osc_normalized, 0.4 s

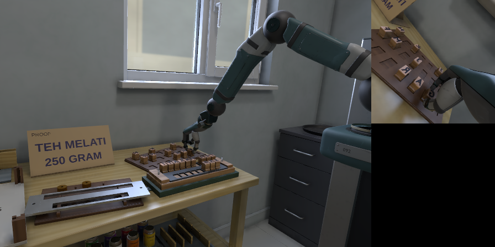R 190 -616 37, -3 -1 -100, 23 -97 0, 13, tips 15 27 124, 15 67 125, 6 43 74. Base. Camera 805 213 365, -56 -80 -20, -82 56 5

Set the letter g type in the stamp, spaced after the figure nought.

[-0.004, 0.000, -0.012, 0.003, 0.005, -0.003, 0.84, 0.002, 0.010, 0.000, 0.001, -0.013, -0.001, 0.000, 0.000, 0.000, 0.000, 0.000, 0.000]
